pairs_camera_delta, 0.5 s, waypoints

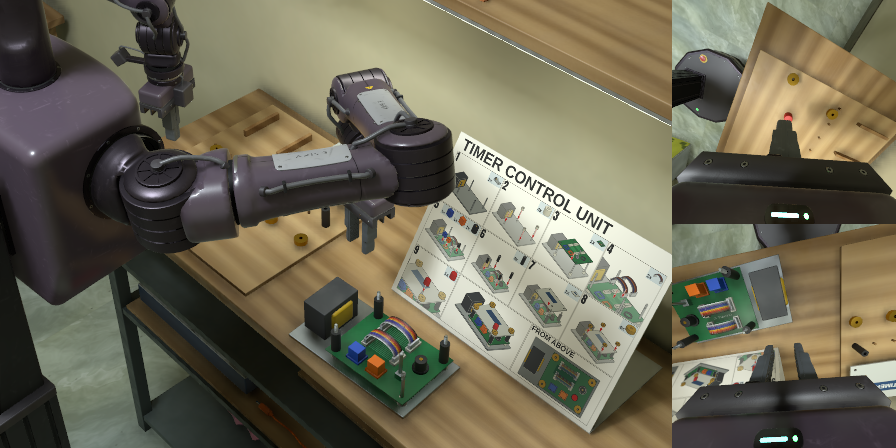R 40 25 1735, 0 75 66, -62 -52 59, 29. L -299 -168 1953, 0 75 66, 43 -60 68, 0. Base. Camera 1307, 0 -75 -66

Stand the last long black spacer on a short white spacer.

R: position x=-47 y=-86 z=+111 rotation rx=+0.3 ry=+1.0 rz=+0.4 | L: position x=+0 y=-1 z=-1 rotation rx=+0.1 ry=+0.0 rz=-0.1 grip=+1 | base forward=+0 left=+0 turn_left=+0.0
